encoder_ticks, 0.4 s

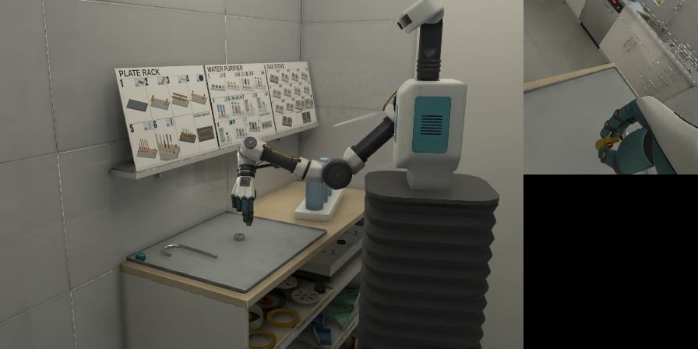R joints 39 -8 72 32 -108 -79, 529 -65 112, 0 0 -100, -9 100 0, 11, tips 15 33 124, 24 58 126, 7 59 126, -10 41 57, -22 41 52. Torso joints 425. Base. Camera 183 1514 654, 18 -95 -24, -98 -19 0
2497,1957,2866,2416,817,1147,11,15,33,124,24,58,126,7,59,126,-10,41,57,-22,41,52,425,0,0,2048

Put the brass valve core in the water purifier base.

2487,2022,3015,2457,804,1369,0,16,45,120,23,51,124,6,54,123,-11,42,56,-22,41,51,425,0,0,2048
